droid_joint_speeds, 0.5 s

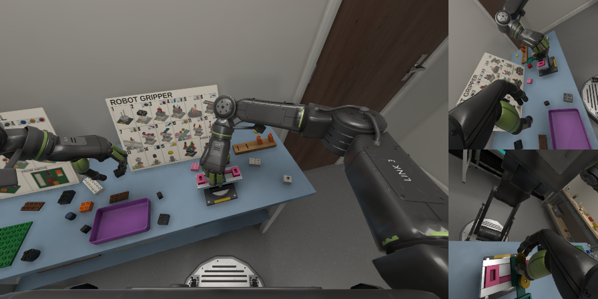R joints 86 13 -94 81 124 -87 -96, 378 16 947, 0 1 -100, -94 33 0, 20, tips 15 30 125, 24 64 126, 6 64 126, -10 40 66, -21 39 59. L joints 105 96 -95 129 106 -63 -19, 338 307 1038, 1 0 -100, -64 77 0, 31, tips 15 -24 124, 24 -70 126, 6 -70 125, -10 -40 66, -21 -39 59. Torso joints 436. Base. Head 0 49. Camera 100 3 1403, 66 0 -75, 0 -100 0

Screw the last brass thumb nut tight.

[0.01, 0.30, -0.02, 0.37, -0.09, 0.58, 0.76, 1.00, 0.011, 0.075, -0.042, -0.007, -0.046, -0.018, -0.002, -0.038, -0.021, 0.000, 0.000, -0.011, 0.003, 0.000, -0.007, -0.01, 0.00, -0.01, 0.01, -0.01, 0.01, 0.00, 0.67, 0.000, 0.000, 0.000, 0.000, 0.000, 0.000, 0.000, 0.000, 0.000, 0.000, 0.000, 0.000, 0.000, 0.000, 0.000, 0.004, 0.000, 0.000, 0.000, 0.00, 0.00]
